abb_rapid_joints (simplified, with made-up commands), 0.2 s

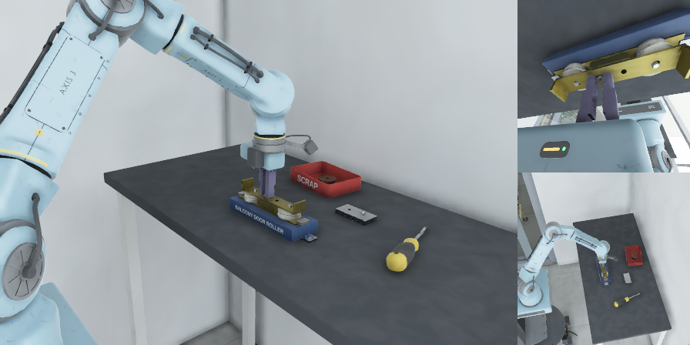R joints -38 42 -44 96 16 67 149, 584 90 62, -1 1 -100, -10 -100 -1, 9. Torso joints 432. Base. Camera 9 -577 412, 60 73 -33, 77 -63 1
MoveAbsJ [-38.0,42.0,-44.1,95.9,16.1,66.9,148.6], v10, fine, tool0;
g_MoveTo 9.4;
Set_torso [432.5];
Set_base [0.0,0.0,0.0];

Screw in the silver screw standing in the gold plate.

MoveAbsJ [-38.1,42.0,-44.3,96.3,16.4,66.0,148.7], v20, fine, tool0;
g_MoveTo 24.4;
Set_base [-0.2,0.0,0.0];
